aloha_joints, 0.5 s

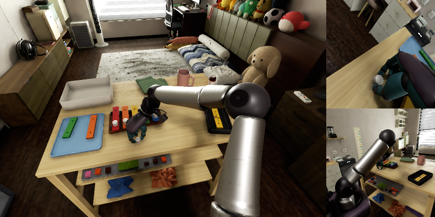R joints 15 49 52 84 1 63 -93, 485 245 17, 0 0 -100, -48 88 0, 11, tips 15 28 124, 15 66 125, 6 43 74, -10 40 67, -21 39 59. Torso joints 546. Camera 26 150 613, 75 -4 -67, -5 -100 0
[0.264, 0.856, 0.903, 1.465, 0.011, 1.094, -1.632, 0.11, 0.015, 0.028, 0.124, 0.015, 0.066, 0.125, 0.006, 0.043, 0.074, -0.010, 0.040, 0.067, -0.021, 0.039, 0.059, 0.546]

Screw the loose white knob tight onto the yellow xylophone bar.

[0.264, 0.856, 0.904, 1.465, 0.011, 1.094, -1.632, 0.00, 0.015, 0.035, 0.123, 0.015, 0.059, 0.124, 0.007, 0.043, 0.068, -0.010, 0.040, 0.061, -0.021, 0.040, 0.055, 0.546]
